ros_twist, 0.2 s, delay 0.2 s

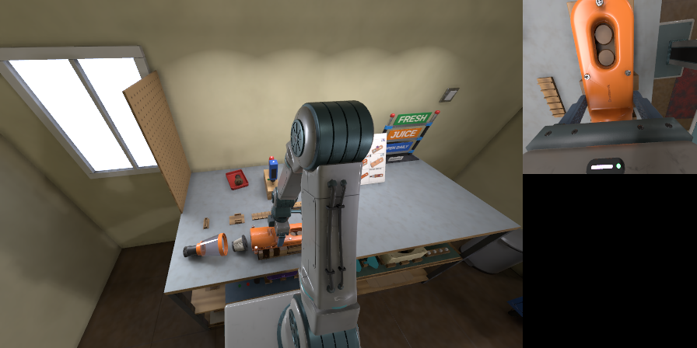R 387 2 864, -1 4 -100, -100 2 1, 83. Base. Head -10 40. Camera 7 136 1528, 75 -13 -64, -17 -99 0

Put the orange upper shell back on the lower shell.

twist: {linear: {x: 0.000, y: 0.003, z: -0.009}, angular: {x: -0.09, y: -0.03, z: -0.01}}
gripper: {position: 0.073}
cmd_vel: {linear: {x: 0.000, y: 0.000}, angular: {z: 0.00}}
head: {pan: 0.00, tilt: 0.00}
